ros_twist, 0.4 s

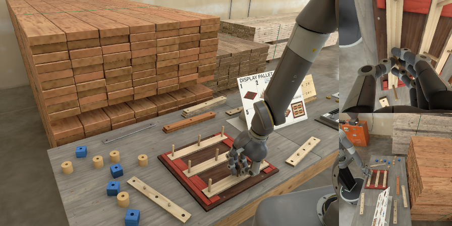R 468 12 74, 24 8 -97, 92 31 25, 4, tips 0 -11 175, 30 -2 174, 0 16 180, -30 -1 173. Base. Camera -167 426 701, 85 -19 -48, -22 -98 0

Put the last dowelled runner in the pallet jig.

twist: {linear: {x: 0.000, y: 0.001, z: -0.008}, angular: {x: 0.00, y: 0.00, z: 0.00}}
gripper: {position: 0.000}
thumb: {thumb_x: 0.000, thumb_y: -0.002, thumb_z: 0.003}
index: {index_x: 0.000, index_y: 0.000, index_z: 0.000}
middle: {middle_x: 0.000, middle_y: -0.003, middle_z: -0.003}
ring: {ring_x: 0.000, ring_y: 0.000, ring_z: 0.000}
cmd_vel: {linear: {x: 0.000, y: 0.000}, angular: {z: 0.000}}
